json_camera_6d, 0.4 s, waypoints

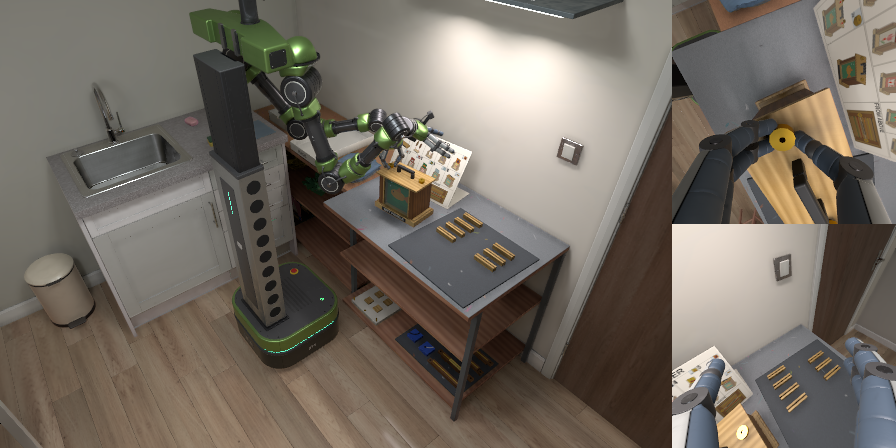R 401 -301 1754, 88 34 32, 4 63 -78, 126, tips 0 -75 146, 12 74 147, -12 74 147. L 246 -264 2103, 2 77 63, 97 -17 17, 16, tips 0 17 145, 12 -16 146, -12 -16 146. Base. Camera 1331, -4 -78 -63
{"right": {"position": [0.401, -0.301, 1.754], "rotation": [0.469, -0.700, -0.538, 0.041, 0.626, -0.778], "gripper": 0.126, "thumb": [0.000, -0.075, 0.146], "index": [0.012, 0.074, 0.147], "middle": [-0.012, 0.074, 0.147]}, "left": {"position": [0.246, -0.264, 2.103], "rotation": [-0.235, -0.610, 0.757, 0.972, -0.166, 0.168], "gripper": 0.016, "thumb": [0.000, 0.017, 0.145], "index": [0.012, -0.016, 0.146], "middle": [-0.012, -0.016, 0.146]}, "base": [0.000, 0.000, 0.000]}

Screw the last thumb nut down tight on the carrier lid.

{"right": {"position": [0.400, -0.302, 1.754], "rotation": [0.468, -0.701, -0.539, 0.041, 0.626, -0.779], "gripper": 0.126, "thumb": [0.000, -0.075, 0.146], "index": [0.012, 0.074, 0.147], "middle": [-0.012, 0.074, 0.147]}, "left": {"position": [0.246, -0.265, 2.102], "rotation": [0.015, -0.631, 0.776, 0.999, -0.022, -0.037], "gripper": 0.001, "thumb": [0.000, -0.002, 0.136], "index": [0.012, -0.002, 0.141], "middle": [-0.012, -0.002, 0.141]}, "base": [0.000, 0.000, 0.000]}
